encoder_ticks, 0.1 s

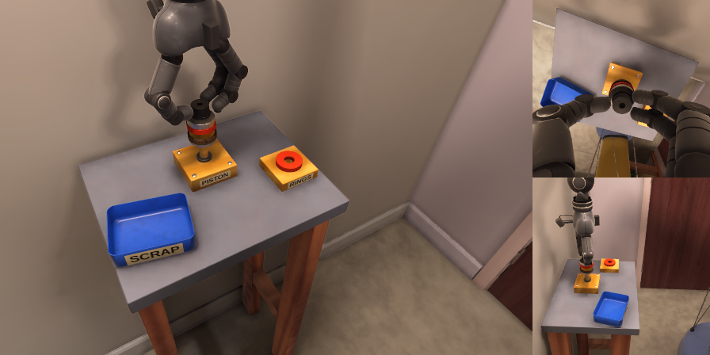R joints 125 10 -132 90 -56 35 -103, 837 -17 130, -1 0 -100, 0 -100 0, 30, tips 0 -27 159, 15 25 160, -15 25 160. Torso joints 598. Camera 428 280 476, 47 -54 -70, -72 -69 5
3472,2164,547,3070,1414,2443,881,30,0,-27,159,15,25,160,-15,25,160,598

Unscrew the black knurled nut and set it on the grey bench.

3445,2183,594,3061,1360,2421,1141,30,0,-27,159,15,25,161,-15,26,160,598
